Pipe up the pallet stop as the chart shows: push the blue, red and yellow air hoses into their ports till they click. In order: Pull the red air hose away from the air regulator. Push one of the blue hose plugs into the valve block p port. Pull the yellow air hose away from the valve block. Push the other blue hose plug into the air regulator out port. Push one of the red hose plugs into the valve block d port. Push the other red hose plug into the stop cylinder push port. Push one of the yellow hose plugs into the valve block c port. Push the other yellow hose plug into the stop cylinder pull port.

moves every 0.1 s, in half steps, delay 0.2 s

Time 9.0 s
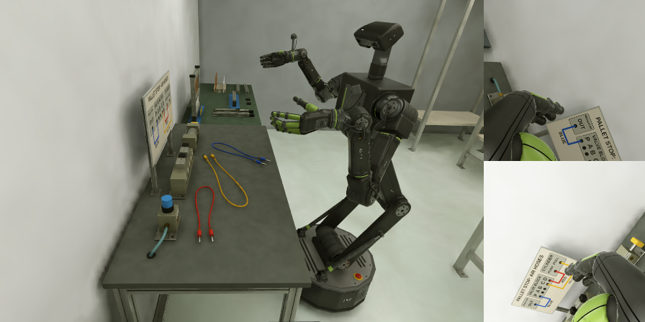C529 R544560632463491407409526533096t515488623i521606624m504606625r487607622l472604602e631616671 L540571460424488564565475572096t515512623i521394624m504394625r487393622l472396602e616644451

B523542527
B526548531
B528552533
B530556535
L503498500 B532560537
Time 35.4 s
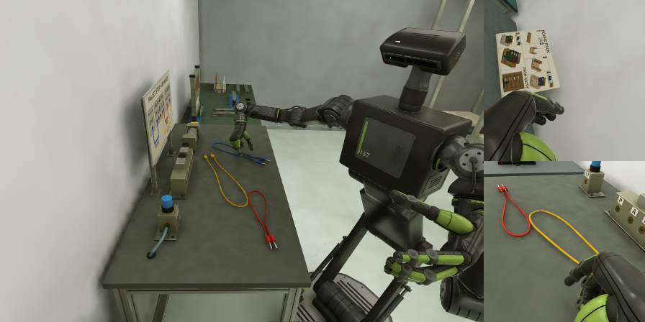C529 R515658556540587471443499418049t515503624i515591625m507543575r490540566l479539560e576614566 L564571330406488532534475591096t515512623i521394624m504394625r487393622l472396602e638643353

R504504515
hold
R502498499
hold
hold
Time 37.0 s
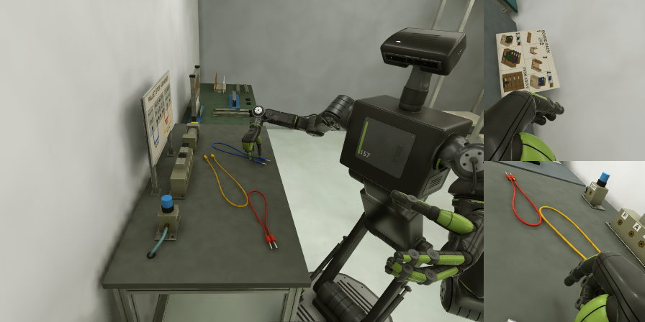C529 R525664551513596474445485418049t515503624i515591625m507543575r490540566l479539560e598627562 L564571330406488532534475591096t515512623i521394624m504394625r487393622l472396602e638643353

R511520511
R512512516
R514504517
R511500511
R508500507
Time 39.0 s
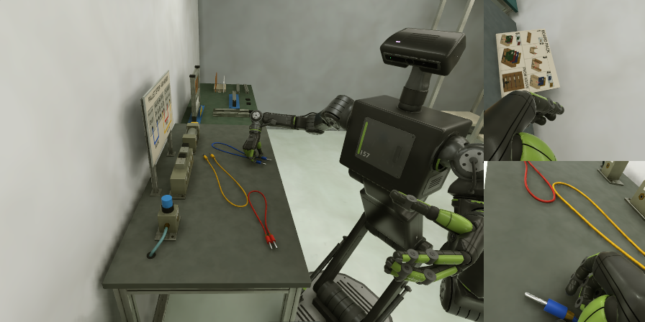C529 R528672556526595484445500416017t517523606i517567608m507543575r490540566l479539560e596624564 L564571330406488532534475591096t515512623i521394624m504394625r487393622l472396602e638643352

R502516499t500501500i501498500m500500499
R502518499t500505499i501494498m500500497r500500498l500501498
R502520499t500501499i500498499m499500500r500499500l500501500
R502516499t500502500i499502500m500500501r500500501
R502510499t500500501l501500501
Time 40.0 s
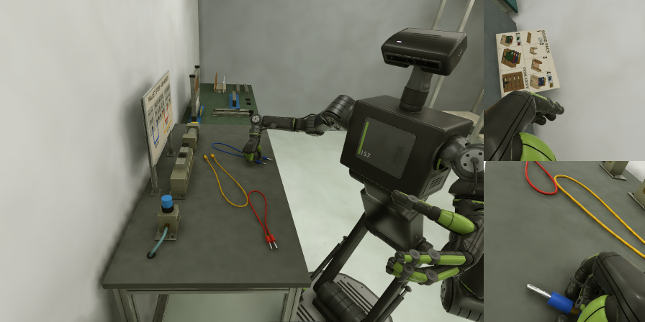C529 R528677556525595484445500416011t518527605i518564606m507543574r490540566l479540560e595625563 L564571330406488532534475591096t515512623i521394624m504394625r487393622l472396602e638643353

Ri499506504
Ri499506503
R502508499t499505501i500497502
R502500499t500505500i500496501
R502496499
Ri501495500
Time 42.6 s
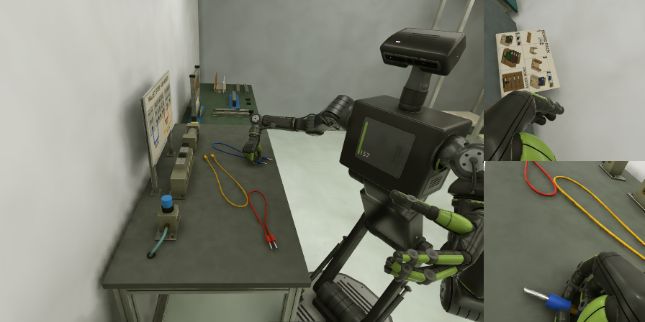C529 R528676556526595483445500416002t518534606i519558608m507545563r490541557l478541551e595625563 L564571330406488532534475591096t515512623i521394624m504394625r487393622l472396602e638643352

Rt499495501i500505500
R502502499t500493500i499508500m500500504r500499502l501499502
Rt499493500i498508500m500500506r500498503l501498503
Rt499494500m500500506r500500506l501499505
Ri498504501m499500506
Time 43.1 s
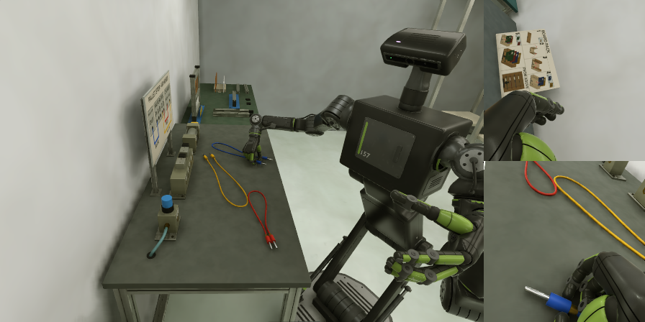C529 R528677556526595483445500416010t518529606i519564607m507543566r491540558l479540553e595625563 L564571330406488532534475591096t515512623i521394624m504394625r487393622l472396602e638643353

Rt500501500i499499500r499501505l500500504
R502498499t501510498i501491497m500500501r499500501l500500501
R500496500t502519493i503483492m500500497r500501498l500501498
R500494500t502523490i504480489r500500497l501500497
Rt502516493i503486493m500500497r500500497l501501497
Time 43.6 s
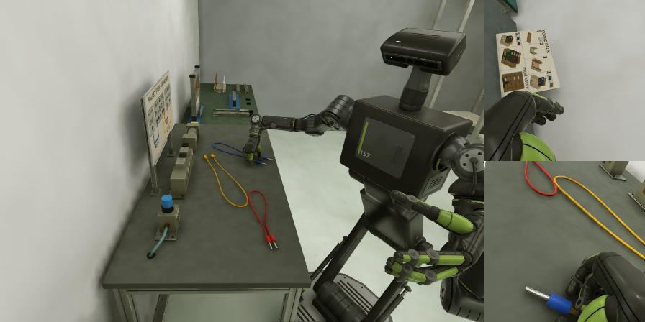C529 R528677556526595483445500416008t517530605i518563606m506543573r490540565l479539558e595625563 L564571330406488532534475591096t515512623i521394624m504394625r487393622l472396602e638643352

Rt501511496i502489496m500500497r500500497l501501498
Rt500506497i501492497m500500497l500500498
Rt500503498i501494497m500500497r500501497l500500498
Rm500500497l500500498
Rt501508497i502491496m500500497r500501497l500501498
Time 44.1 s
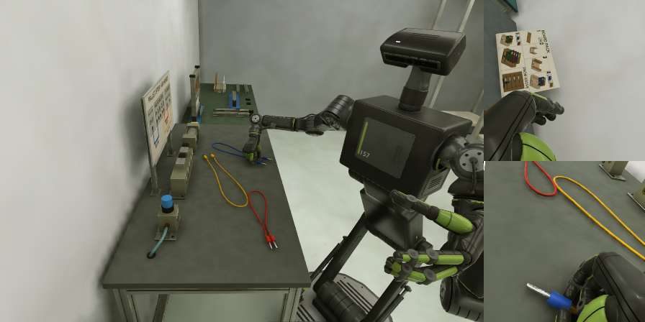C529 R528676556526595483445500416001t518535605i518559606m506543567r490541560l479540554e595625563 L564571330406488532534475591096t515512623i521394624m504394625r487393622l472396602e638643352

hold
Rm500501498l500501498
Rt501509497i501490496r499501499
hold
R502490493
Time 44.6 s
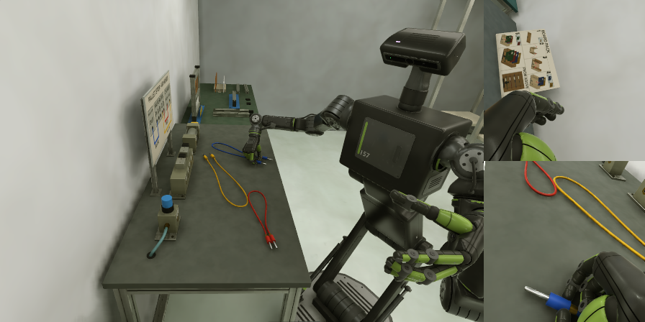C529 R528676556526595483445500416002t518535605i519559606m506544564r490542557l478541551e595625563 L564571330406488532534475591096t515512623i521394624m504394625r487393622l472396602e638643352

R500480487
R485472474
R462470461
R441468447
R431468437
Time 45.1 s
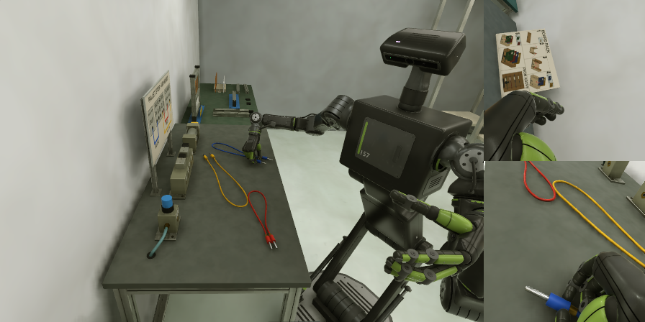C529 R525672552526595483445500416002t518535606i518559608m506544563r490542556l478541551e593625563 L564571331406488532534475591096t515512623i521394624m504394625r487393622l472396602e638643352

R426464431e437484501
R428464430t501510495i502489493m500501499r500501499l500501500
R430462430501504502500t501513493i503487491
R432462429501508502500t501515492i503485490
R435464426503512500500t502517490i504483488
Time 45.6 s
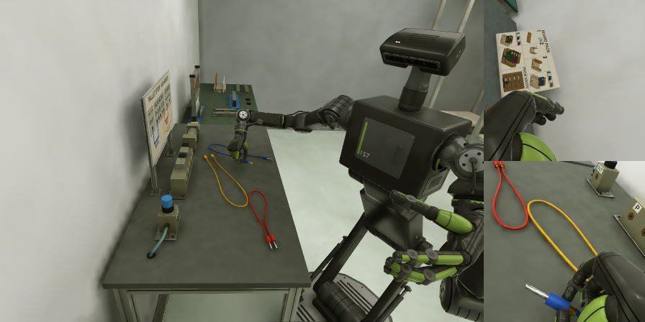C529 R506663534526595483445500416002t518535606i518559608m506545563r490543556l478542551e576621562 L563571330406488532534475591096t515512623i521394624m504394625r487393622l472396602e638644352

R435468424502518499500t502519488i504482486
R435474424502526499500t502521487i504480485e449472489
R434478425503532498500
R438486430503534498500
R440490433502538499500
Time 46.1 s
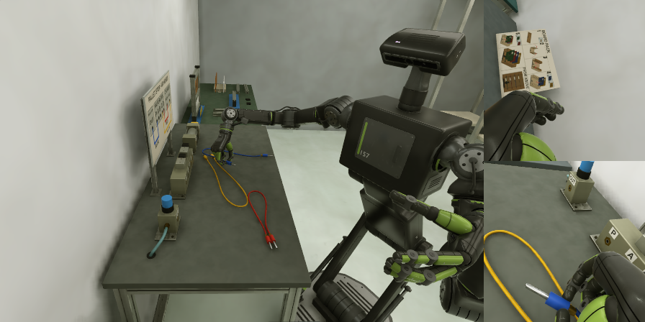C529 R488655513526595481433503426002t518535606i518559607m506545562r490543556l478542551e560613559 L563571330406488532534475591096t515512623i521394624m504394625r487393622l472396602e638643353

R448494439500540497500
R455496446500540497500
R468498456502538496500
R479498460500538497500
R489498466500538497500
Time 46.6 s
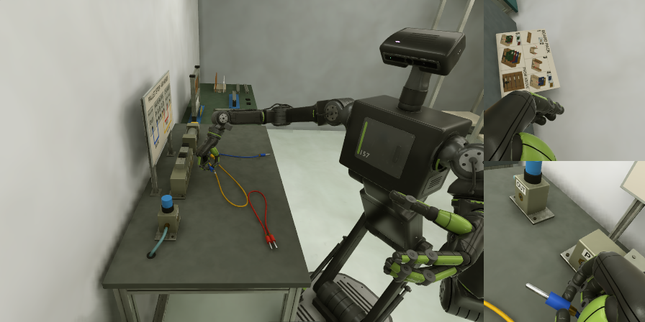C529 R473654496523594473412508453002t518535606i518559607m506545562r490543556l478542551e550612553 L563571330406488532534475591096t515512623i521394624m504394625r487393622l472396602e638643353

R495498471499538496500
R502498473499538496500
R507498477499540496500
R511498479499538496500t502517490i504482487
R514498482498538497500t501514492i503485489
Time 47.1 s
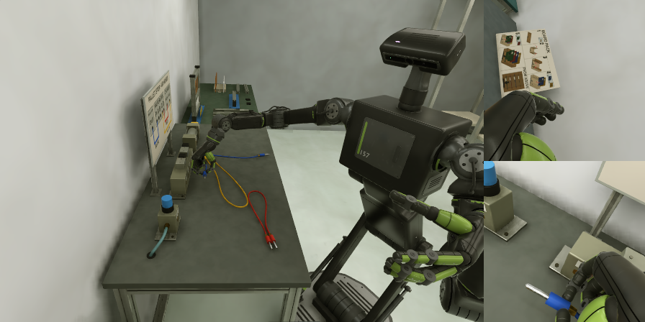C529 R470654488517592466402513487002t518535606i518559607m506545562r490543556l478542551e549614551 L563571330406488532534475591096t515512623i521394624m504394625r487393622l472396602e638643353

R517498486498538497500t501509495i503489492m500500499l500500499
R520498490496538495500t501508496i502490493
R521500491496538495500m501500500
R522500493496538495500m500500501l501500501
R524502494496538495500
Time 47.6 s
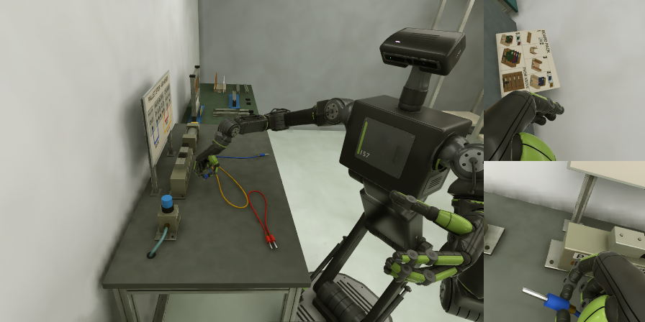C529 R474654484508590458404518521002t517534606i521558607m506545561r490543555l478542550e550617551 L564571330406488532534475591096t515512623i521394624m504394625r487393622l472396602e638643353

R523502497498538497500
R521504501496538498500
R521506504496536498500
R521506507495536496500
R519506508495538496500t502510496i500489493
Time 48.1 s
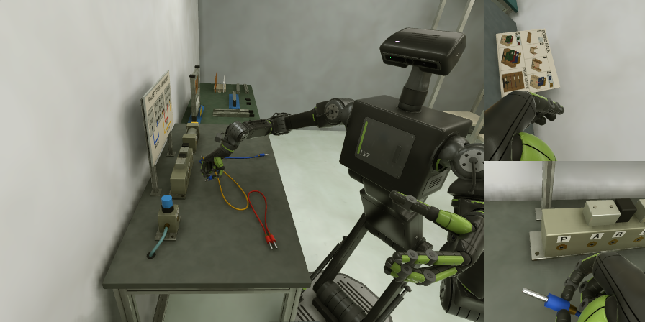C529 R479655483495588454418523552002t517534606i520558607m506545562r490543556l478542551e552622549 L564571330406488532534475591096t515512623i521394624m504394625r487393622l472396602e638643353

R515508509494538499500t502509497i500490494
R512508509494536499500
R510508510494536499500
R506510511494538499500i502490493
R502512509496538501500e497520480
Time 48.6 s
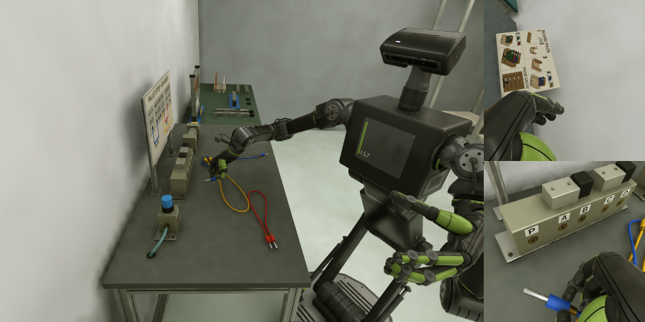C529 R482658486481586452441529576002t517534606i518559607m506545562r490543556l478542551e555628546 L564571330406488532534475591096t515512623i521394624m504394625r487393622l472396602e638643353

R497512510496538501500
R490512510496536501500t503510495i503489492
R485516507496536501500t503510496
R474516502496532501500t502509496i501490493
R464518500496526501500i499490493
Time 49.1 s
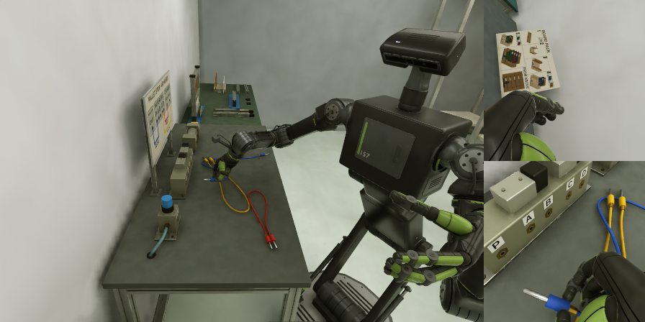C529 R480662489466584457471534589003t518534606i521558607m506545562r490543556l478542551e554634539 L564571330406488532534475591096t515512623i521394624m504394625r487393622l472396602e638643352

R463514498498516501500
R472508497t502511495i502489493
R486502498
Rt502509496i500490493
R503498500498502501500t502510496i502489493
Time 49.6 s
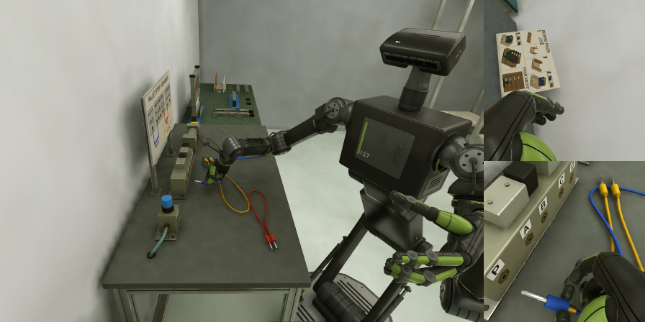C529 R470666488459583461486536592002t517534606i518558607m506545562r490543556l478542551e550636532 L563571330406488532534475591096t515512623i521394624m504394625r487393622l472396602e638643352

Rt503513494i503487491
Rt503515493i504485490
Rt503517491i504484488
Rt502519490i504482487
Rt503521488i505480485
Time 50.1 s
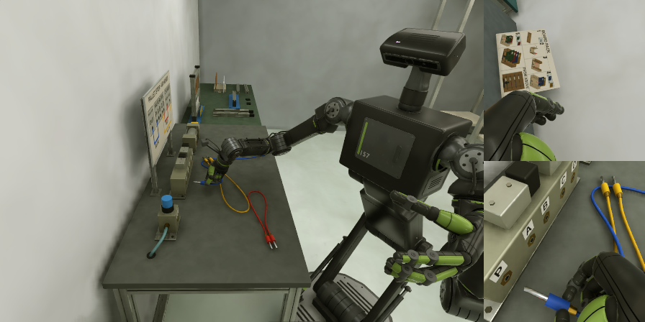C529 R470666488458582461486536592002t519535606i518558607m506545562r490543556l478542551e550637532 L564571330406488532534475591096t515512623i521394624m504394625r487393622l472396602e638643352

R502498503
Rt503519489i505481485
Rt502517491i504482487
Rt502514493i504484489
Rt501512494i503486490
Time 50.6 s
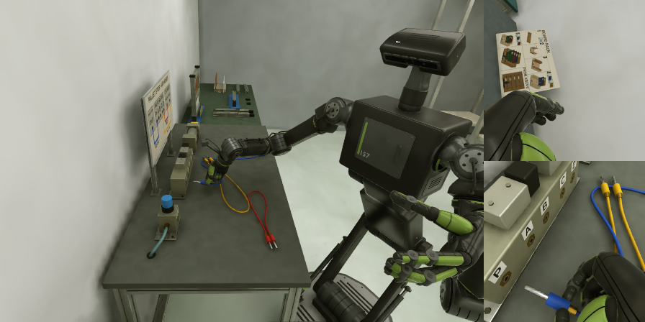C529 R470666489458582461486536592002t519535606i518559607m506545562r490543556l478542551e550637532 L564571330406488532534475591096t515512623i521394624m504394625r487393622l472396602e638643352

Rt501509496i503489492m500500499
hold
Rt501510495i501487491
Rt501509496i498489493
Rt502509496m500500501
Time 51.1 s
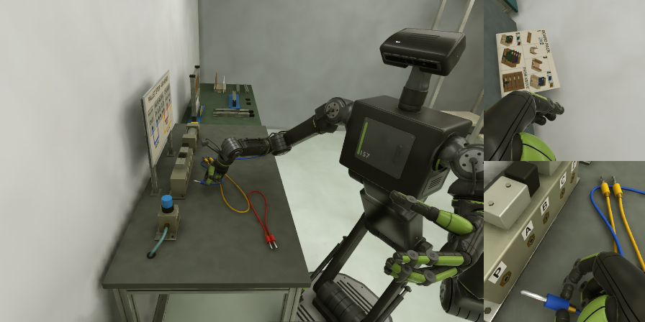C529 R470666489458582461486536592002t518534606i523558607m506545562r490543556l478542551e550637532 L564571330406488532534475591096t515512623i521394624m504394625r487393622l472396602e638643352

Rt503509496
Ri502490493
Rt502510496i502489493
hold
hold
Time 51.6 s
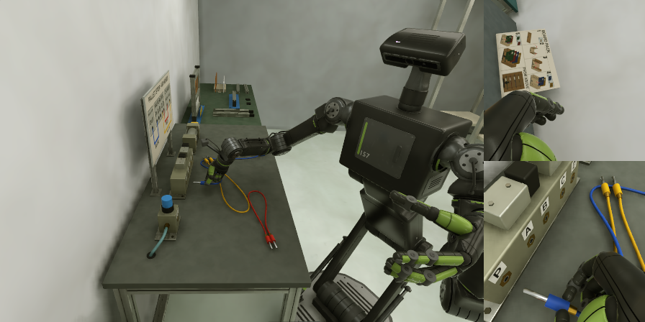C529 R470666489458582461486536592002t518534606i518558607m506545562r490543556l478542551e550637532 L564571330406488532534475591096t515512623i521394624m504394625r487393622l472396602e638643352

hold
hold
hold
hold
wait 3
Rt501509496i502490493
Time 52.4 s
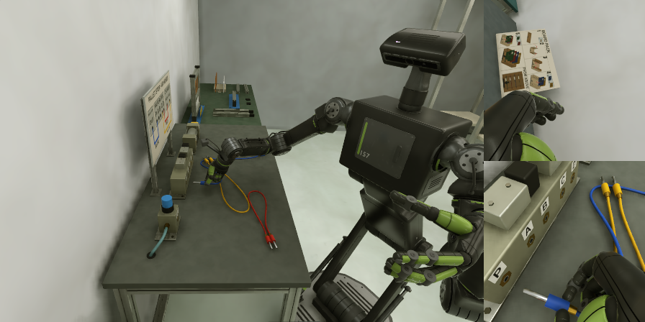C529 R470666489458582461486536592002t518534606i518558607m506545563r490543556l478542551e550637532 L564571330406488532534475591096t515512623i521394624m504394625r487393622l472396602e638643352

Rt501510496i502489493
Rt501509496i502490493
hold
hold
hold
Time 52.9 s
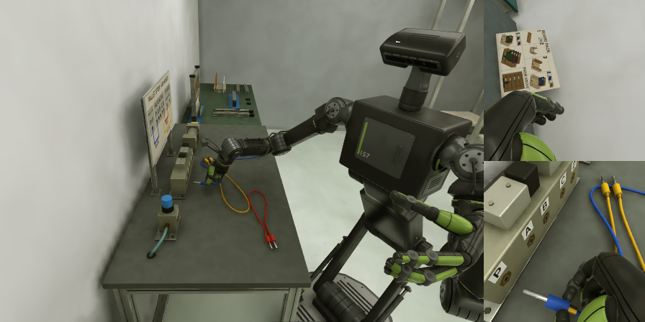C529 R470666489458582461486536592002t518534606i518558607m506545563r490543556l478542551e550637532 L564571330406488532534475591096t515512623i521394624m504394625r487393622l472396602e638643352

hold
hold
hold
hold
hold
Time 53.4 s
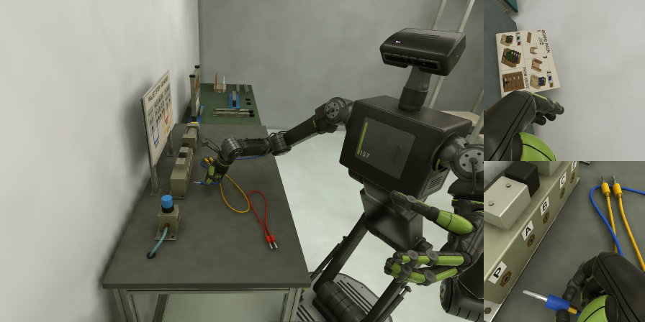C529 R470666489458582461486536592002t518534606i518559607m506545563r490543556l478542551e550637532 L564571330406488532534475591096t515512623i521394624m504394625r487393622l472396602e638643352

hold
hold
Rt501508497
hold
hold
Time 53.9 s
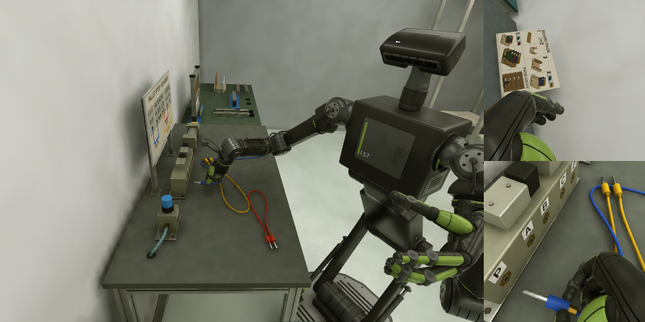C529 R470666489458582461486536592002t518534606i518559607m506545563r490543556l478542551e550637532 L564571330406488532534475591096t515512623i521394624m504394625r487393622l472396602e638643352

R499498498500502497500
R493498501501504494500
R487496500500508487500t502511495i503488491
R482494499499512483500t501509497i502490493
R479492496501512484500
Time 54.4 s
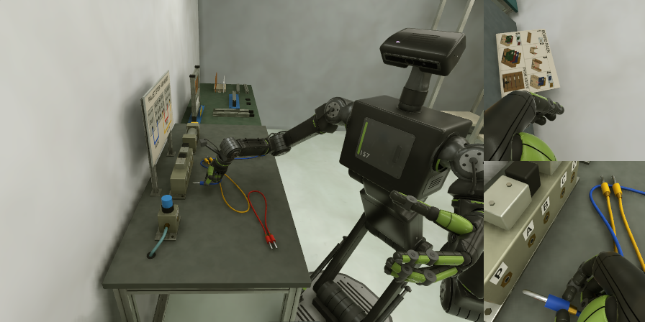C529 R469666489460584462489537592002t518534606i518558607m506545563r490543556l478542551e547636529 L564571330406488532534475591096t515512623i521394624m504394625r487393622l472396602e638643352

R482492496500508487500
R486494498
R489496499
R492496499
R496496501
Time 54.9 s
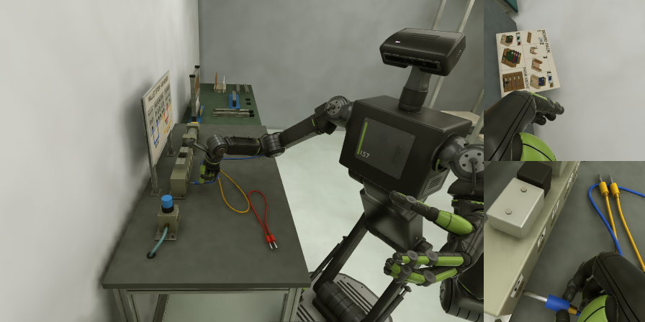C529 R464666488468588464500537593003t518534606i518558607m506545563r490543556l478542551e541634522 L563571330406488532534475591096t515512623i521394624m504394625r487393622l472396602e638643352

R498498501
hold
hold
hold
hold
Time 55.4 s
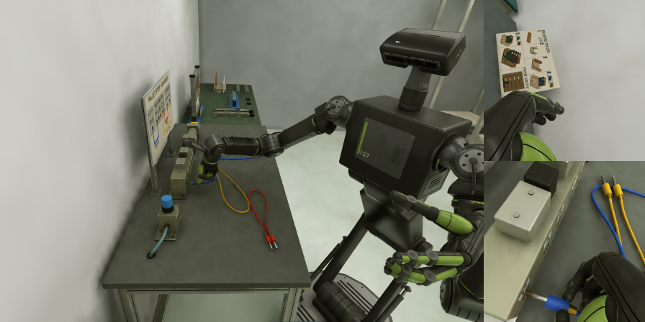C529 R463666488467588464499537593003t518534606i518559607m506545563r490543556l478542551e541633522 L564571330406488532534475591096t515512623i521394624m504394625r487393622l472396602e638643352

hold
R492496499
R485496497
R488496497
R494496499t502510495i503489492
R494496499t502512494i503486490
